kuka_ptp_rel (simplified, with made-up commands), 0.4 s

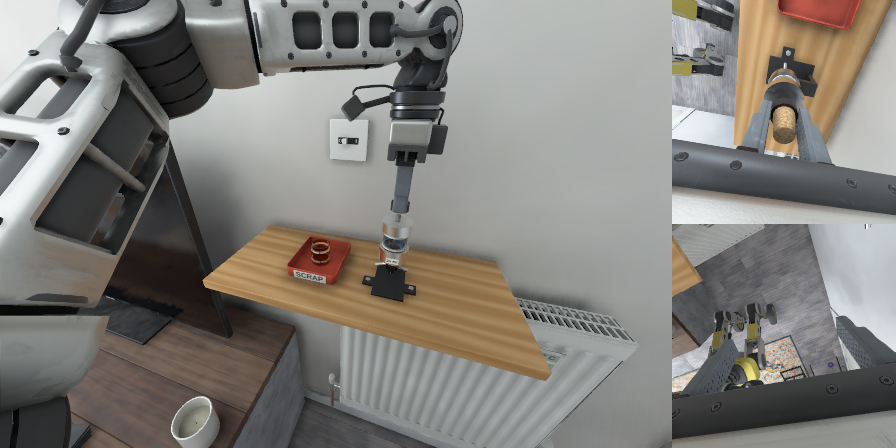R joints -4 146 18 67 142 -115 1, 341 -390 1299, 0 0 -100, 0 -100 0, 110. L joints 133 21 -115 76 -50 94 147, 468 110 1133, 0 0 -100, 99 16 0, 28. Torso joints 368. Base. Head 28 28. Camera 120 43 1269, 78 42 -47, 47 -88 0

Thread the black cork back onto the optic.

L: PTP_REL {A1 -0.35, A2 0.28, A3 -0.17, A4 1.08, A5 -0.31, A6 -0.91, A7 0.50}
L: GRIP(18.1)
